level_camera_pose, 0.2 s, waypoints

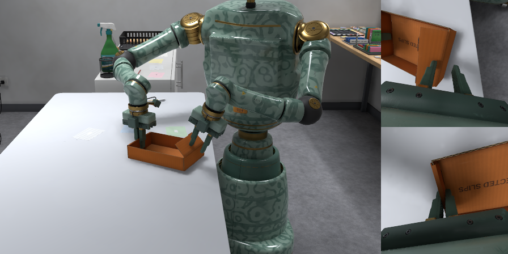R -176 620 1393, 1 100 0, 87 -1 -49, 6. L 25 572 1277, -32 93 18, 81 37 -45, 33. Base. Camera 1405, 0 37 93, 100 0 0
R456655598501600500587499451006 L506643569468593518581537455033 B500500500

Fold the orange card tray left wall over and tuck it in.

R456655598501600501587500452000 L505645570481598510585522452050
